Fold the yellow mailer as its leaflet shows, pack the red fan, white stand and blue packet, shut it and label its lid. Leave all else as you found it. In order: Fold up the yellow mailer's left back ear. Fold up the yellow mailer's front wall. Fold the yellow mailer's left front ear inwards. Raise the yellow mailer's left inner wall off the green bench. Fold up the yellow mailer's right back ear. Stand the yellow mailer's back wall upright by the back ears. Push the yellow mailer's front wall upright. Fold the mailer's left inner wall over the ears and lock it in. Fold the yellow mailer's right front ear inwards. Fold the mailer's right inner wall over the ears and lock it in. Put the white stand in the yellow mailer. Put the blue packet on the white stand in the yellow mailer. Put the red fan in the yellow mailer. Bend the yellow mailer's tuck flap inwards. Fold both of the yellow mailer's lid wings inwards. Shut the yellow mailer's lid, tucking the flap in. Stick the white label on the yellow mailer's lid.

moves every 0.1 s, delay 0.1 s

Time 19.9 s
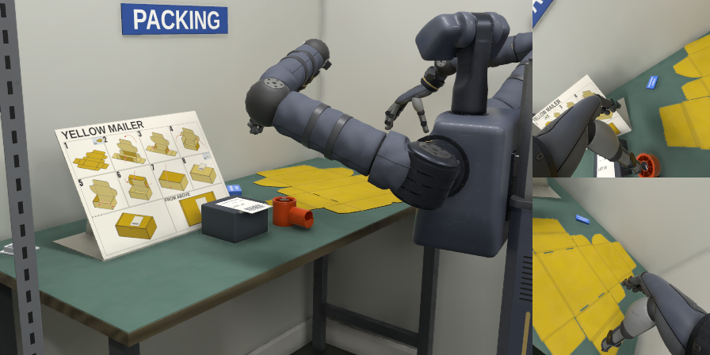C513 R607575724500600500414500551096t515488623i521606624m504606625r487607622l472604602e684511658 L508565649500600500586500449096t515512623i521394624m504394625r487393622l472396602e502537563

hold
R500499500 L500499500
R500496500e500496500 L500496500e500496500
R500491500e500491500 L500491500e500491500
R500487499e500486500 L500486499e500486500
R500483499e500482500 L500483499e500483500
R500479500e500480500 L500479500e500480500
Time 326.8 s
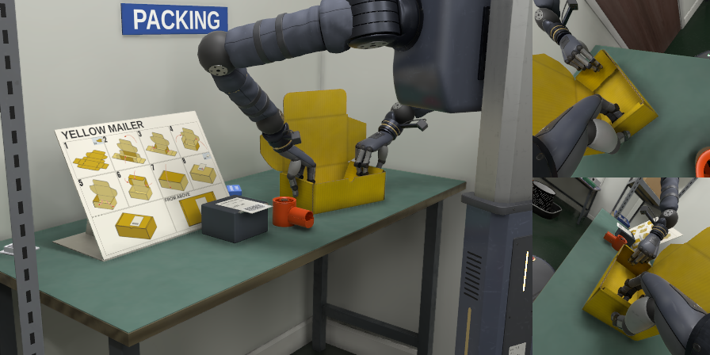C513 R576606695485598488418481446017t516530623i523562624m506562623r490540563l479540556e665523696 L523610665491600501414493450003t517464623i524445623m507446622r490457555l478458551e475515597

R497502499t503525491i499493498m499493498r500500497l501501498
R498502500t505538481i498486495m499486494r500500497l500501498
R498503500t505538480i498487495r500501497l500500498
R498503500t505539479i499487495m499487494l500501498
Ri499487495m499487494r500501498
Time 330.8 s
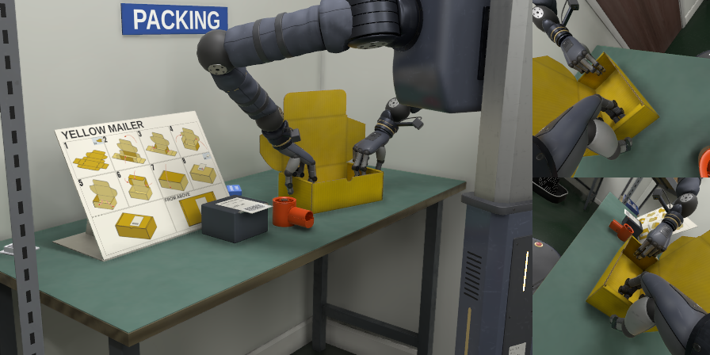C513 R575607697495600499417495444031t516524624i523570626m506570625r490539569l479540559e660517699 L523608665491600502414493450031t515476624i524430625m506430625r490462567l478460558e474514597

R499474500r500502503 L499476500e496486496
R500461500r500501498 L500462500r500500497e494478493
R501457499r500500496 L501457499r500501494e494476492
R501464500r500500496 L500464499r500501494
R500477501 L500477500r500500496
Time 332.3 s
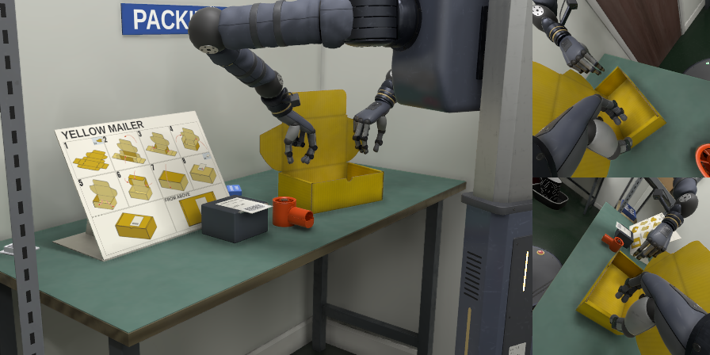C513 R575585697496600499418496444031t515524624i523570626m506570625r490540567l479540559e665503700 L522587665491600501414493450031t515476624i524430625m506430625r490460567l479461559e471503592

hold
hold
Re497494501 L500500500
Re493486502
Re489481503
Re488481502 Le500499500
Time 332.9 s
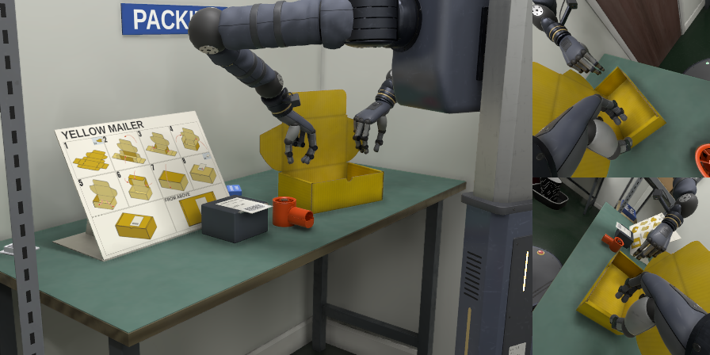C513 R576585697496600499417496444031t515524624i523570626m506570625r490540567l479540559e662498701 L522587665491600501414493450031t515476624i524430625m506430625r490460567l479461559e471503592

Re487480501
Re486483501
Re491488500
hold
hold
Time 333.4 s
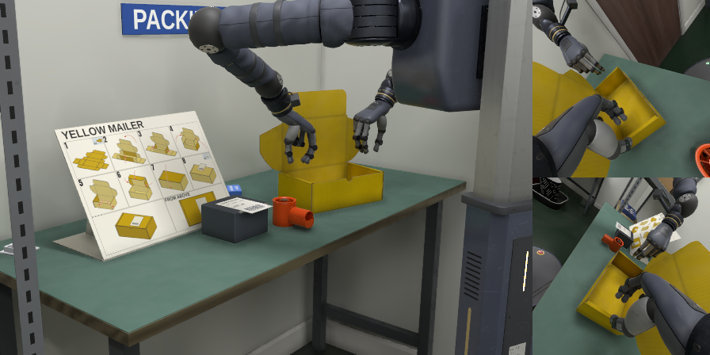C513 R575585697496600499417496444031t515524624i523570626m506570625r490540567l479540559e657491701 L522587665491600501414493450031t515476624i524430625m506430625r490460567l479461559e471503592

R501500500
hold
Rt500498501i500502500m500502500
R505492501501501498500t500490501i500511500m500511500
R513481503502502495500t500486500i500514500m500515500e513483497
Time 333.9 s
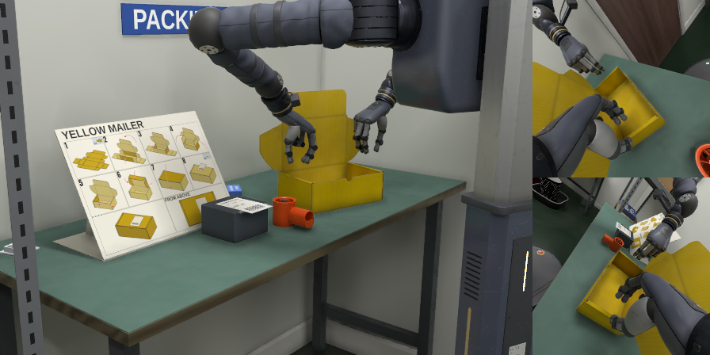C513 R576585697496600499417496444034t515522624i523571626m506571625r490540567l479540559e658489701 L522587665491600501414493450031t515476624i524430625m506430625r490460567l479461559e471503592

R520469504503502493500m500511500e521478495
R526461505504503491500e526474492
R528457506505504490500e529475490
R529457506505504490500e530482489
R529457507505503490500e530486488
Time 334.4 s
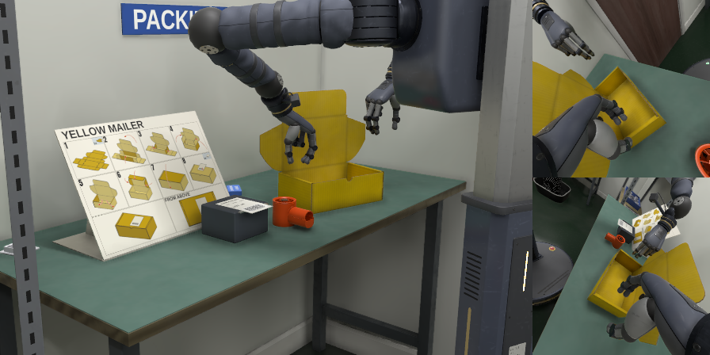C513 R589566700511599506415513449060t515510624i523584626m506584625r490540567l479540559e672477697 L522587665491600501414493450031t515476624i524430625m506430625r490460567l479461559e471503592

R529457507504504489500e528489488
R529457507504504489500e521485488
R529457506505503489500
R529457506505503489500
R529457506504504489500
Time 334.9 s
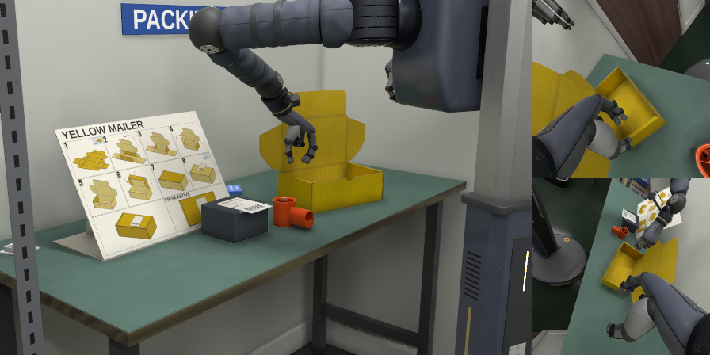C513 R606542704530594514416533457060t515509624i523584626m506584625r490540567l479540559e684468689 L522587665491600501414493450031t515476624i524430625m506430625r490460567l479461559e471503592

R528458507504504489500
R528458507504504490500
R524464506504503491500
R518473504503502493500
R510485502501501495500
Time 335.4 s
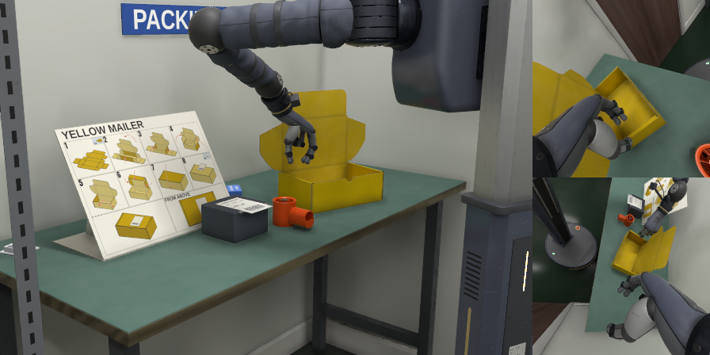C513 R621521708547586519420550466060t515509624i523584626m506584625r490540566l479540559e690461683 L522587665491600501414493450031t515476624i524430625m506430625r490460567l479461559e471503592

hold
hold
R500500500
hold
hold
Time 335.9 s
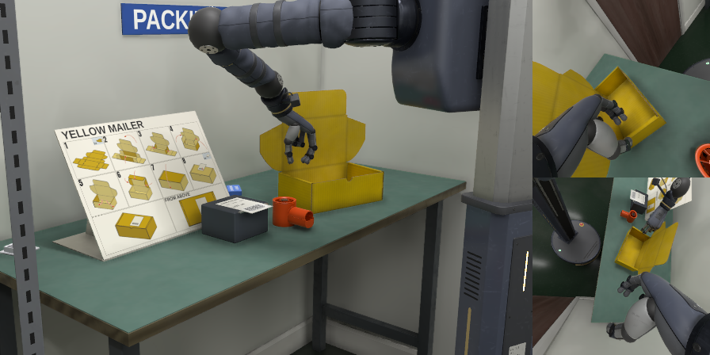C513 R623518708549585519422553467060t515509624i523584626m506584625r490540566l479540559e690460682 L522587665491600501414493450031t515476624i524430625m506430625r490460567l479461559e471503592

L502499500
L505499500500501499500
L509499500500502499500e501508501
L512498500500503498500e501511500
L514498500500503498500e501511500
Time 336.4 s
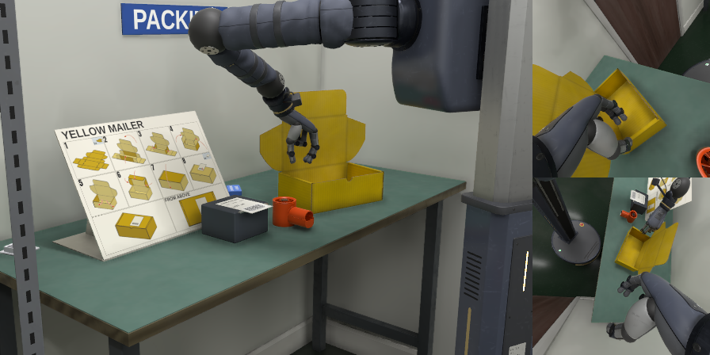C513 R623518708549585519422553467060t515509624i523584626m506584625r490540566l479540559e690460682 L525586665492600501413494452031t515476624i524430625m506430625r490460567l479461559e471505592

L515497500500503498500e502513501
L517496500500503498500e503517501
L518494500500504498500e503518500
L518493499500504498500e504521499
L517493499501503498500e504522497
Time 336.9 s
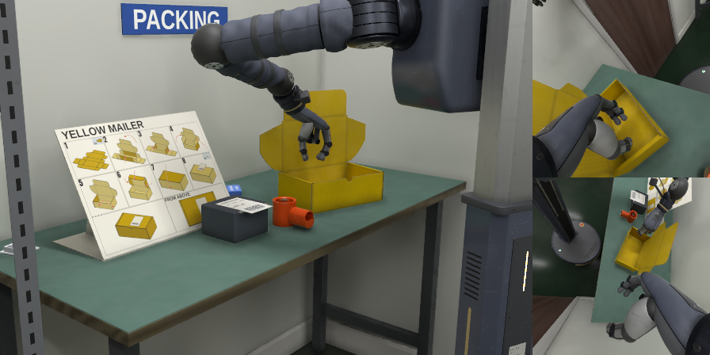C513 R623518708549585519422553467060t515509624i523584626m506584625r490540566l479540559e690460682 L534584665496600501409497458031t515476624i524430625m506430625r490460567l479461559e473514592

L515493500501502498500e505523496
L512492500501501498500e506525495
L509491499501500498500e507527492
L506491499501499498500e508527491
L502491499501498499500e509527489
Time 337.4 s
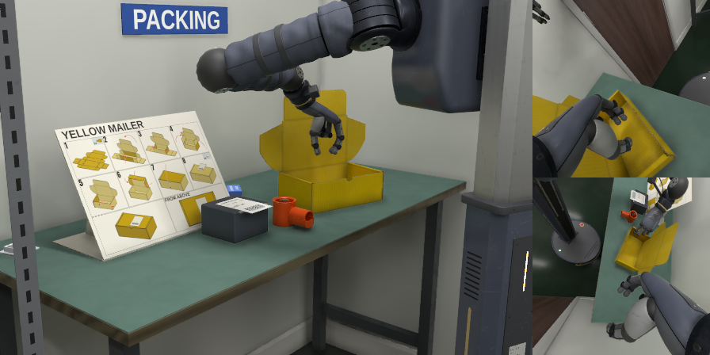C513 R623518708549585519422553467060t515509624i523584626m506584625r490540566l479540559e690460682 L541579665501600503409502459031t515476624i524430625m506430625r490460567l479461559e476528589

L496492498501496500500e510528487
L491493496501494500500e511527484
L487494495500492500500e511526482
L482496493499491501500e512525481
L477498491499490502500e513524479
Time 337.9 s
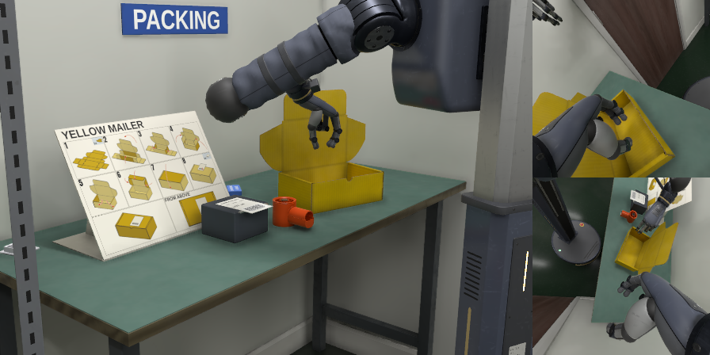C513 R623518708549585519422553467060t515509624i523584626m506584625r490540566l479540559e690460682 L536575662500600504414502448031t515476624i524430625m506430625r490460567l479461559e482543580

L473500488498488503500e514523477
L470501485496486503500e515521477
L467503481495486503500e514518476
L465505477495486504500e514516474
L465506474494485504500e514514474
